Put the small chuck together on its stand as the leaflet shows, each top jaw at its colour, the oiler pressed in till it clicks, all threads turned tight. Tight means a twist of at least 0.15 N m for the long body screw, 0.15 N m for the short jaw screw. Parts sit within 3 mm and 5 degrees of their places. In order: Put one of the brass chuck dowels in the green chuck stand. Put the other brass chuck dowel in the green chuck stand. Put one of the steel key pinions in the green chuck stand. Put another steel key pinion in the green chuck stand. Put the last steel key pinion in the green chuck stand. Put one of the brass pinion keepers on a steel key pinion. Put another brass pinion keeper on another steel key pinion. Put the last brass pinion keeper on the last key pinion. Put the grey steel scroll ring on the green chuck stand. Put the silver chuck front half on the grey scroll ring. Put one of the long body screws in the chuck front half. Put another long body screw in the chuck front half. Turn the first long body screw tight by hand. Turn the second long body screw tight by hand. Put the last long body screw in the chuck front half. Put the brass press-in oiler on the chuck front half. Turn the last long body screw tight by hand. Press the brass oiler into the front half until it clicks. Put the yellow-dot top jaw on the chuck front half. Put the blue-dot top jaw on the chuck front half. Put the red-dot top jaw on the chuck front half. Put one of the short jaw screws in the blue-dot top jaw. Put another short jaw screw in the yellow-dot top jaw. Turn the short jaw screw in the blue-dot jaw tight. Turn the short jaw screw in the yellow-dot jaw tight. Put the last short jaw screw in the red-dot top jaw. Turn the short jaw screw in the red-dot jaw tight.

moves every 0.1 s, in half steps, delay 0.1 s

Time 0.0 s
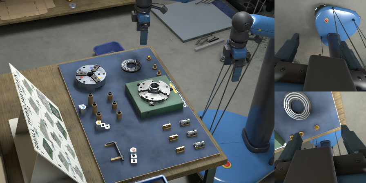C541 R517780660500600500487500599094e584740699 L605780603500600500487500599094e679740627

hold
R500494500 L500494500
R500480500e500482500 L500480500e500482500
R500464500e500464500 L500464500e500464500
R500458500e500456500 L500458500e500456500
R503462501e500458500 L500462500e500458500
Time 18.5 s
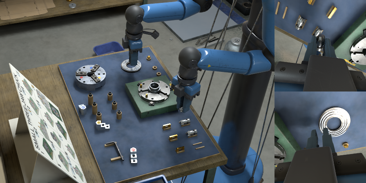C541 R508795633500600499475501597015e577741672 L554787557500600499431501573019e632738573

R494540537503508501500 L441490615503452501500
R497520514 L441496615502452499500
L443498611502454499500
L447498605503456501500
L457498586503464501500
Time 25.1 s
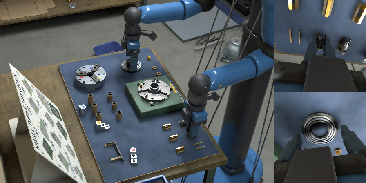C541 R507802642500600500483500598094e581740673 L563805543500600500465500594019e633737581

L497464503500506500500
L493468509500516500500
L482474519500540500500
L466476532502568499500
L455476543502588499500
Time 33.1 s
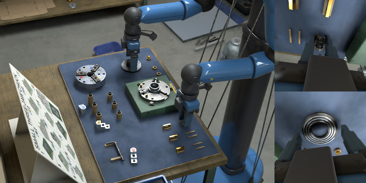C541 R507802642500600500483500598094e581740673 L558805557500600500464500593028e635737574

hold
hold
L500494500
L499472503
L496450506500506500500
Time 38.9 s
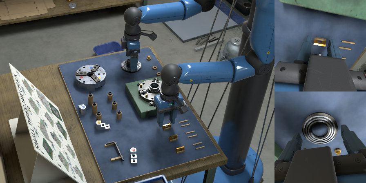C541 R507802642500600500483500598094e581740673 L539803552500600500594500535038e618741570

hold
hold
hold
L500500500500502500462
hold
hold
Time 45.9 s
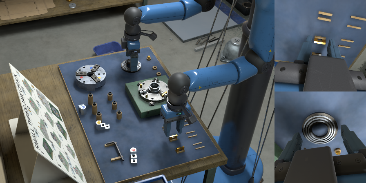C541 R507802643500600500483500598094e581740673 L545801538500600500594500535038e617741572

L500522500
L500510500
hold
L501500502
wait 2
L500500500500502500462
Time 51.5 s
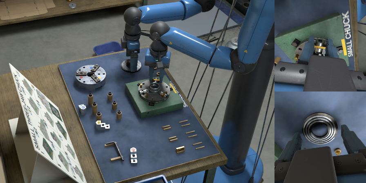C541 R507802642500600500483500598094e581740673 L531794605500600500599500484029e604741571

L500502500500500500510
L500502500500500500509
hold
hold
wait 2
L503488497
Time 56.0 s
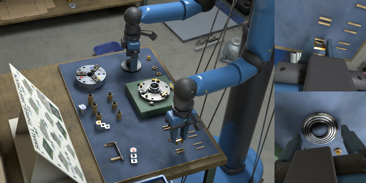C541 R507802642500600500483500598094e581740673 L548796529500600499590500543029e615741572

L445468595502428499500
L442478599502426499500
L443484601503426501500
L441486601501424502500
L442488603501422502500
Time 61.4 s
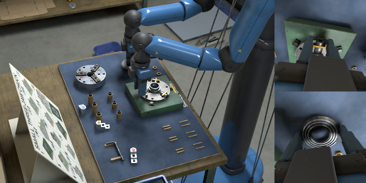C541 R507805642500600500481500598088e580741673 L515793585500600500465500594033e593739571

R516462461500430500500 L478496444500518500500
R521464452500414500500 L465502413500528500500
R521466447500406500500 L453502392500534500500
R521468447499404498500 L449502382500536500500
R521470447499404498500 L451504382498538501500
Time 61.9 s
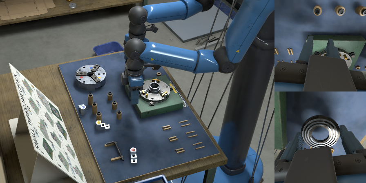C541 R512794631499600500421499562088e579741674 L507789567500600501485500599033e586738568

R521474447498404501500 L454506387498536501500
R524480449498404501500 L460506406498530501500
R524484449500404500500 L472508436499522503500
R524486449500404500500 L487506464499512503500
R524486449499402498500 L496502486498504501500
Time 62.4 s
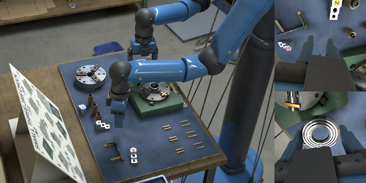C541 R517788618500600500402500482088e575741672 L496791541501600501513499599033e573733559

R524488449499402498500
R522492449500404500500
R522496449498404501500
R521498447498404501500
R522498449500408500500
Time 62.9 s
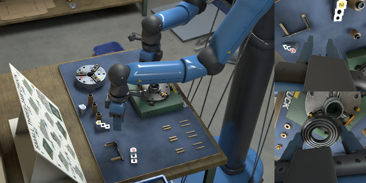C541 R524786602500600500466500406088e570741666 L495792538500600500516500599033e573732558

R520498455500416500500
R515498465499434498500
R510500478499458498500
R507502491498480501500
R501500497498494501500
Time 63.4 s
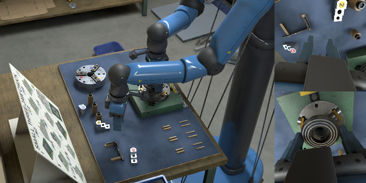C541 R529787591501600500534500406088e567740660 L495792538500600500516500599033e573732558

R500498500
R500498500500500500500
hold
hold
R502500499
R503504501
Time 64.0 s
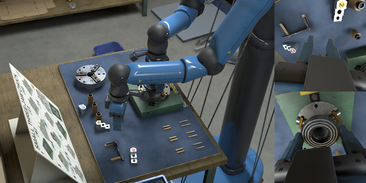C541 R529787591500600500537500407088e567740660 L495792538500600500516500599033e573733558

R501508502
R500510500
R500510500
R500508500
R500506500
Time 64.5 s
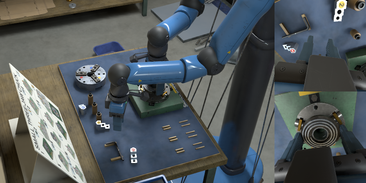C541 R529790591500600500537500407088e567740660 L495792538500600500516500599033e573732558

hold
R501500502
hold
hold
R502502499502500499510
hold
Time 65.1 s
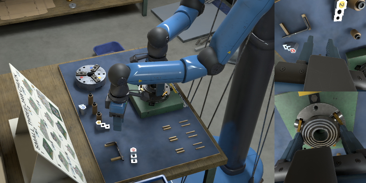C541 R529791591500600500537500407088e567740661 L495792538500600500516500599033e573732558

hold
L500500500
hold
hold
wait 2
R500500500
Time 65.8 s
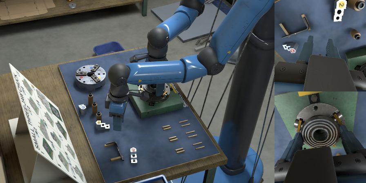C541 R529791591500600500536500407088e567740660 L495792538500600500516500599033e573732558

hold
R498490501
R498476501500502500500
R485474504500506500500
R462486512500514500500
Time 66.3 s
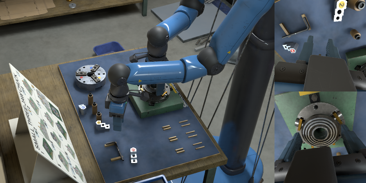C541 R529789591500600500536500407094e567740660 L495792538500600500516500599033e573732558

R434496520500522500500
R409500526500530500500
R393502531500536500500
R390506532501538502500
R387506531501538502500
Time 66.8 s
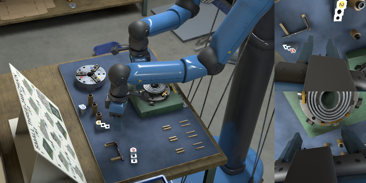C541 R512787595501600500517500401094e561739656 L495792538500600500516500599033e573732558

R389508530501538502500
R389510530501538502500
R388510533501538502500
R393510531499536503500
R406512525499532503500
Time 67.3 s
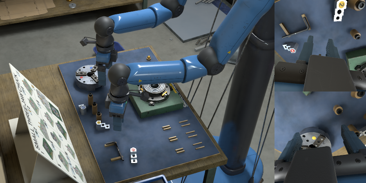C541 R481790604501600500480500402094e543734650 L495792538500600500516500599033e573733558

R430514519501524502500
R459514511501514502500
R483512505501506502500
hold
R500500500
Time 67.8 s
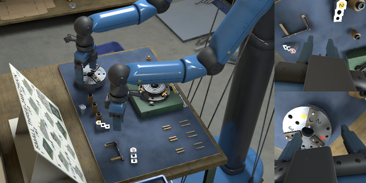C541 R461794609500600500458500409094e531728647 L495792538500600500516500599033e573733559

hold
hold
R500500500500500500467
hold
hold
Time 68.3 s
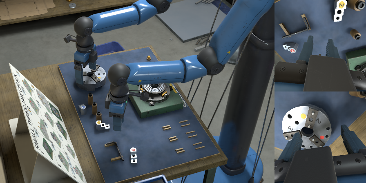C541 R461794609500600500458500409094e531728647 L495792538500600500516500599033e573732558

hold
hold
hold
hold
hold
R500502500
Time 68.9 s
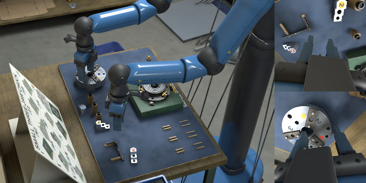C541 R461794609500600500458500409061e531728647 L495792538500600500516500599033e573732558

R499504498
R499512498500502500500
R502522499
R502526499
R500524500
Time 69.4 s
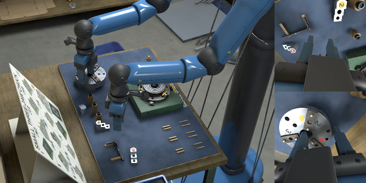C541 R461798609500600500458500409061e531728647 L495792538500600500516500599033e573732558

R500518500
R500510500
R500506500
hold
hold
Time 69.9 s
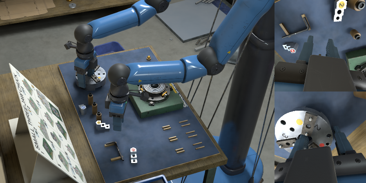C541 R461802609500600500458500409061e530727646 L495792538500600500516500599033e573732558

hold
R500498500500500500460
R500498500500500500460
R500500500500500500460
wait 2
R499498498498500501460
R499498498498500501460
R499498498498500501460
hold
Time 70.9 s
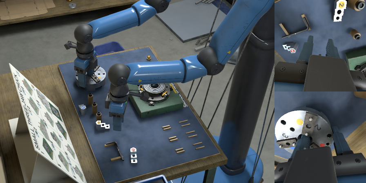C541 R461802609500600500458500409054e530727646 L495792538500600500516500599033e573732558

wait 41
R504486498500498500500 L502498495
R511462495 L507496482
R529442487504498498500 L515494463
R551436478506494499500 L525494446
R572442471506492499500 L528498442
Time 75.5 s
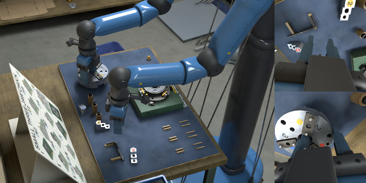C541 R464797608500600500459500409054e534730647 L496792534500600500516500599033e573733557

R584444468504492500500 L522500456
R585448466504490498500 L513502475
R583454466504490498500
R580458468504490498500 L503498501
R582462469504490498500
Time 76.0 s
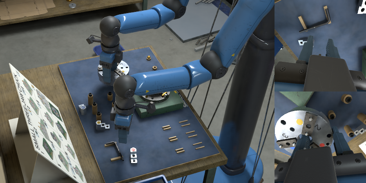C541 R488785598500600501467501406054e547735649 L500792524500600500516500599033e575733554

R583468466504490498500
R585476466504490498500
R585482466504490498500
R586486467504490498500
R583486466504490498500
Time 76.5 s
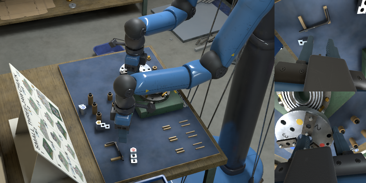C541 R511781589500600501476501403054e557738651 L500792524500600500516500599033e575733554

R578488469504490498500
R565488474504492498500
R545492483504494498500
R525492492
R510490498504498500500
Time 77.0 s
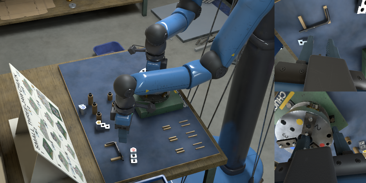C541 R528782582501600501483501401054e563739652 L501792524500600500516500599033e575733554

hold
hold
hold
hold
L504498500
R503488501
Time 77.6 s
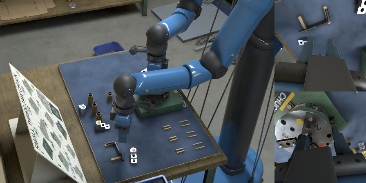C541 R528782582500600501483501401054e563739652 L500792524500600500516500599033e575733554

hold
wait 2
R503492501504500498500
R501496502
R502498504
R503500503
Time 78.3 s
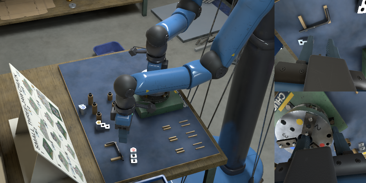C541 R528783582500600500483501401054e563739652 L501792524500600500516500599033e575733554

R503502503
R501502502 L503496501
R501500502
R503500501
R503500501
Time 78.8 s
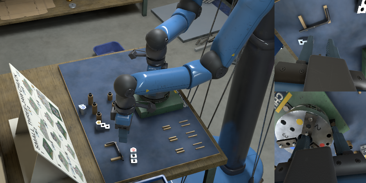C541 R528787582500600501483501401054e564739652 L501792524500600500516500599033e575733554

R503498501
R503496501502500499500
R503496501
R503498501500500500500
R501500502
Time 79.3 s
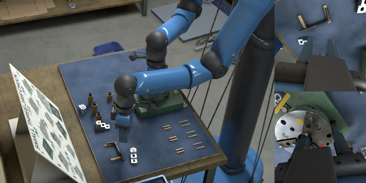C541 R528789582500600500483500401054e564739652 L501792524500600500516500599033e575733554

hold
hold
hold
R503500501500500500510 L500500500500500500489
R503500501500500500507
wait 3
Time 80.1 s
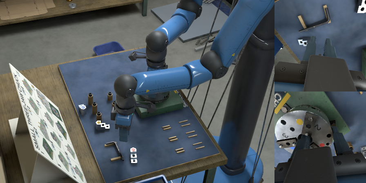C541 R528789582500600500483500401054e564739652 L501792524500600500516500599022e575733554

R501500502
R498482501
R498452501
R487448506 L494496507
R466474517 L488492518
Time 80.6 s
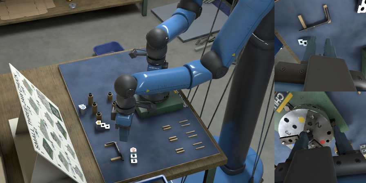C541 R528786582500600500483500401061e563739652 L501792524500600500516500599022e575733554

R438500529 L475490537
R412514542 L455490558
R393520550 L441494575
R388520553 L432498586
R388518553 L432500586
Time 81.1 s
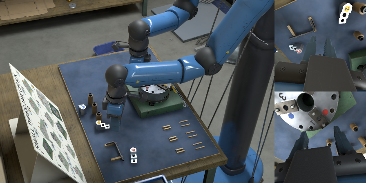C541 R509783591501600500483500401061e558738652 L492790536500600500516500599022e569730557

R388518553 L439504581
R391520551499500503500 L454506565
R396518547 L469506544
R414518539 L483506522
R442518527 L494502507
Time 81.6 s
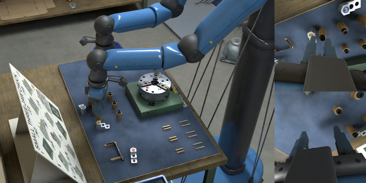C541 R478789605501600500483500401061e544734650 L476791555500600500516500599022e555723563

R470514515
R489504505
hold
hold
R500500500
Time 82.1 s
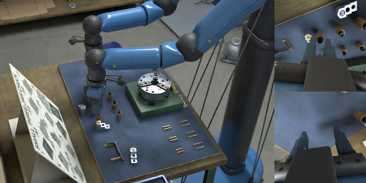C541 R469792608500600500483500401061e538732649 L476792556500600500516500599022e555722563

hold
L498500501
L497502499
hold
hold
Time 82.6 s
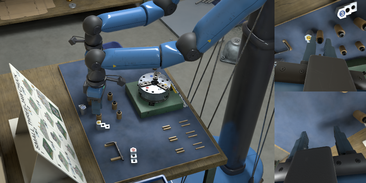C541 R469792608500600500483500401061e538732649 L475792556500600500516500599022e554722563

hold
L500510500
L501522502
L501518502
L500510500
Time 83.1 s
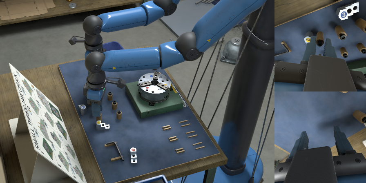C541 R469792608500600500483500401061e538732649 L475795556500600500516500599022e554721563

L500504500
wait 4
R500500500500500500461 L500500500500500500478
hold
hold
hold
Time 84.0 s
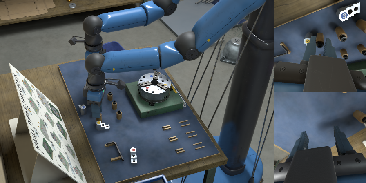C541 R469792608500600500483500401061e538732649 L475796556500600500516500599022e553721563

hold
hold
hold
hold
L500480500
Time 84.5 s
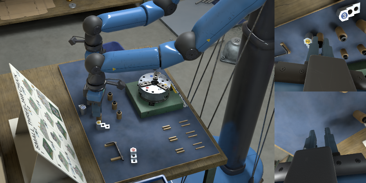C541 R469792608500600500483500401022e538732649 L475796556500600500516500599012e553721563

L500444500
L503430501
L503442501
L513458505
L532468513
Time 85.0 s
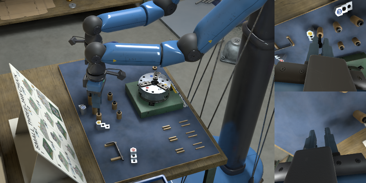C541 R469792608500600500483500401022e538732649 L475785556499600500516500599012e555723564

R501496493 L560474524
R500494480 L587474536500500500500
R500492459 L605476542
R499492433 L613480545500500500500
R496496415 L615484544
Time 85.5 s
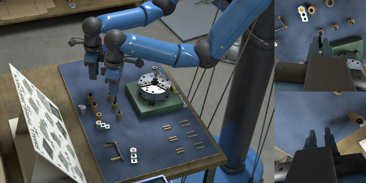C541 R469791604500600500483500401022e537731647 L493775564499600500516501599012e573733567

R496500410 L613490545502500499500
R496504425 L600494540503500501500
R496506450 L582498534501500502500
R500504474 L559502525
R501500491 L530506513
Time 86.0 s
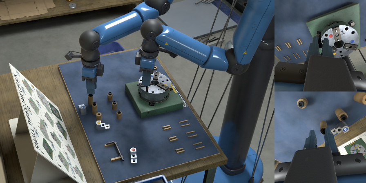C541 R469792583500600500483500401022e529722634 L522773576497600500516500599012e599740569

L511506506
hold
hold
hold
hold
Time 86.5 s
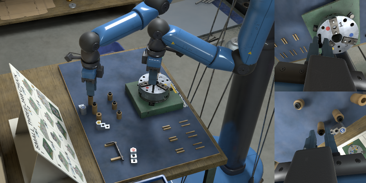C541 R469792582500600500483500401022e529721633 L526774578497600500516500599012e603741569

R500510500 L500500500499500498500
R500520500 L499502498
R500518500 L499504498
R499510498 L500504500502500499500
L498508501501500497500
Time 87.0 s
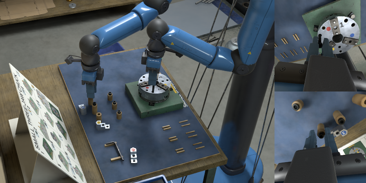C541 R469795582500600500483500401022e528721633 L526774577498600500516500599012e602741569

L498514501500500496500
L500522500
L500530500
L500530500
L500526500
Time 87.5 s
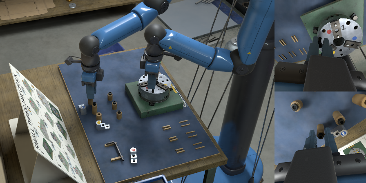C541 R468796582500600500483500401022e528720632 L525778577501600500516499599012e602741569

L502520499
L500512500
L500506496
R500500500
hold
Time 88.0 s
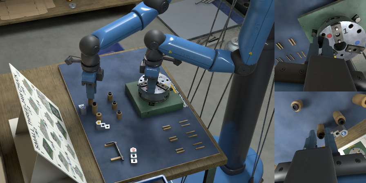C541 R469796582500600500483500401022e528720632 L525784578500600501516499599012e603741569

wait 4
R499500498
hold
hold
R501500497500500500478 L501504497497500499510
L501504497497500499508
hold
